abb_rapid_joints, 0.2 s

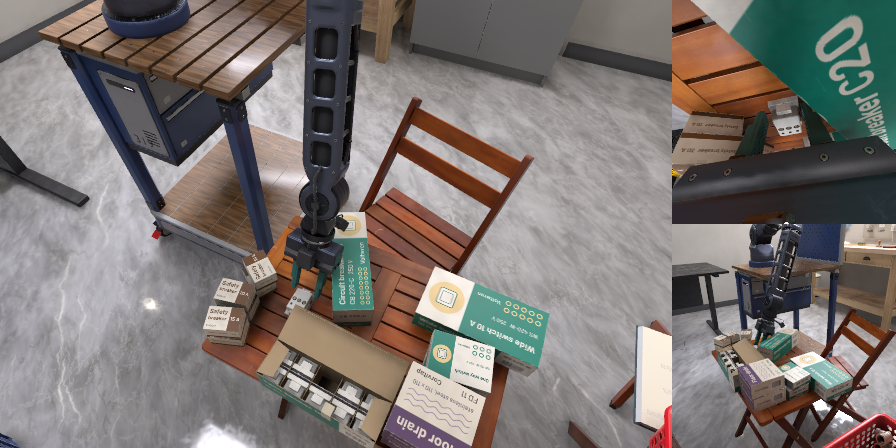R joints -86 70 -24 99 -18 8 96, 497 549 553, 42 0 -91, 0 100 0, 45. Camera 850 795 1331, -55 -27 -79, -45 89 0
MoveAbsJ [-86.0,69.9,-23.6,99.2,-18.2,7.6,96.3], vmax, fine, tool0;
g_MoveTo 45.1;

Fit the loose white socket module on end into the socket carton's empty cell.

MoveAbsJ [-85.9,70.2,-23.6,99.0,-18.2,7.4,96.3], vmax, fine, tool0;
